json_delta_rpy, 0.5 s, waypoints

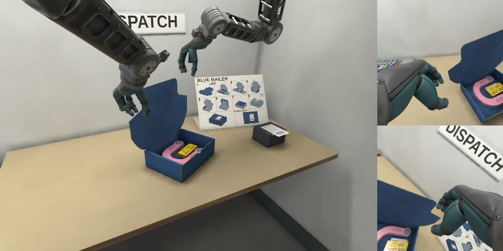R 302 -119 378, 7 0 -100, 96 -27 6, 43, tips 15 17 125, 24 74 126, 6 75 125, -10 41 66. L 251 213 317, -2 -31 -95, -100 2 2, 38, tips 15 -21 124, 24 -74 125, 6 -75 125, -10 -40 66. Base. Camera -234 652 577, 51 -74 -43, -82 -57 0

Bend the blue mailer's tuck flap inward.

{"right": {"position": {"x": 62.6, "y": 67.7, "z": -25.0}, "rotation": {"roll": -2.7, "pitch": -5.1, "yaw": 15.0}, "grip": 0.42, "thumb": {"thumb_x": 0.0, "thumb_y": 2.4, "thumb_z": -0.5}, "index": {"index_x": 0.0, "index_y": -0.6, "index_z": 0.0}, "middle": {"middle_x": 0.0, "middle_y": -1.7, "middle_z": -0.5}, "ring": {"ring_x": 0.0, "ring_y": -1.0, "ring_z": 0.0}}, "left": {"position": {"x": 118.3, "y": -21.5, "z": -10.0}, "rotation": {"roll": -10.1, "pitch": 1.7, "yaw": 1.5}, "grip": 0.42, "thumb": {"thumb_x": 0.0, "thumb_y": 1.8, "thumb_z": 0.0}, "index": {"index_x": 0.0, "index_y": -0.7, "index_z": 0.5}, "middle": {"middle_x": 0.0, "middle_y": 0.5, "middle_z": 0.0}, "ring": {"ring_x": 0.2, "ring_y": 0.5, "ring_z": 0.2}}, "base": {"forward": -0.1, "left": -0.1, "turn_left": 0.1}}
